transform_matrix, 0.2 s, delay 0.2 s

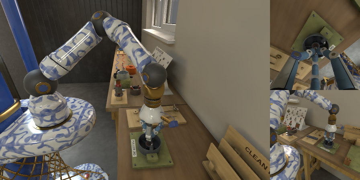R 483 -115 77, 1 2 -100, -99 -16 -1, 3, tips 0 -8 146, 9 5 146, -8 6 146. Base. Camera 400 -502 479, 5 89 -46, 100 -5 0
matrix: 0.164 -0.986 0.011 0.483 -0.986 -0.164 0.016 -0.115 -0.014 -0.013 -1.000 0.077; gripper: 0.003; thumb: 0.000 -0.008 0.146; index: 0.009 0.005 0.146; middle: -0.008 0.006 0.146
base: 0.000 0.000 0.000

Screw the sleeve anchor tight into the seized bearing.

gripper: 0.000; thumb: 0.001 -0.002 0.143; index: -0.002 0.002 0.141; middle: 0.000 -0.001 0.141
